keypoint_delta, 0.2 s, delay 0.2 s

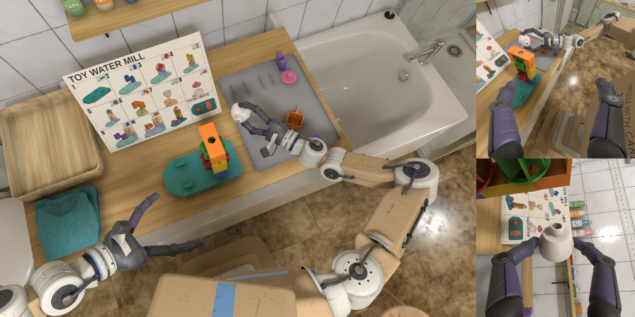R 11 828 424, -84 3 54, 6 -99 15, 51, tips 0 -34 146, 0 34 146. L -137 665 89, 67 52 53, 70 -21 -68, 126, tips 0 75 146, 0 -74 147. Base. Camera 1880, 0 95 32, 100 0 0

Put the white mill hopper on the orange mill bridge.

R485475485495461502478494446t500519495i500472492 L500500500500500500500500500 B500500500
